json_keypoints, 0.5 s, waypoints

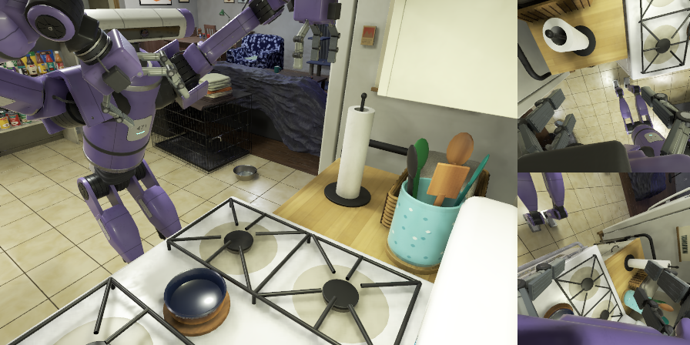R 418 -165 1242, 0 65 -76, 56 63 54, 128. L 584 220 1297, 0 0 -100, 0 -100 0, 128. Camera 1001 -586 1453, -52 71 -48, 80 59 1
{"right": {"points": [417.1, -242.9, 1333.2, 376.4, -211.8, 1201.8, 458.9, -118.5, 1281.7]}, "left": {"points": [583.5, 219.8, 1417.0, 583.7, 145.6, 1297.1, 583.5, 293.6, 1296.9]}}

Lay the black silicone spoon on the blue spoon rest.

{"right": {"points": [446.5, -226.7, 1261.4, 414.7, -128.8, 1165.1, 529.4, -112.7, 1257.2]}, "left": {"points": [583.6, 219.8, 1416.9, 583.7, 145.7, 1297.0, 583.5, 293.7, 1296.8]}}
